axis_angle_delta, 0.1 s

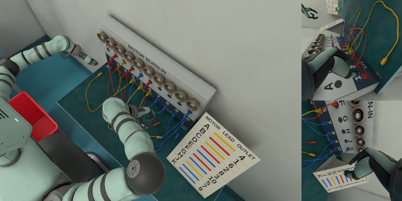R 464 -218 302, -2 -57 -82, 100 -3 0, 12, tips 13 22 104, 13 57 105, 6 36 62. L 580 320 142, 57 -2 -82, 4 100 0, 12, tips 12 -22 105, 13 -57 105, 5 -36 62. Base. Camera 234 -385 1075, 36 28 -89, 66 -75 4

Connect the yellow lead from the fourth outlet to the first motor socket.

right position: 0.0 0.1 0.0; gripper: 1.2; thumb: 0.0 0.0 0.0; index: 0.0 0.1 0.0; middle: 0.0 0.0 0.0
left position: 0.0 0.0 -0.9; rotation: -0.98 0.15 0.12 0.1; gripper: 1.2; thumb: 0.0 0.0 0.0; index: 0.0 0.0 -0.1; middle: 0.0 0.0 0.0
base: 0.0 0.0 0.0
